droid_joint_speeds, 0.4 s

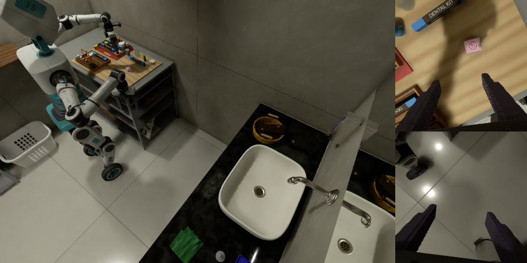R joints 76 105 -62 121 -79 100 -29, 278 -470 1033, 0 0 -100, 74 -67 0, 87. L joints 100 30 -93 72 -82 95 30, 555 190 1028, -1 0 -100, -23 -97 0, 72. Torso joints 385. Base. Camera -34 -1420 2007, 42 43 -80, 73 -68 1

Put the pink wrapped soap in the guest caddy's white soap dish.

[0.00, 0.00, 0.01, 0.01, 0.00, 0.01, 0.01, 0.32, -0.27, -0.45, -0.07, -0.52, -0.12, -0.25, 0.15, 0.44, 0.000, 0.000, 0.000, 0.000]
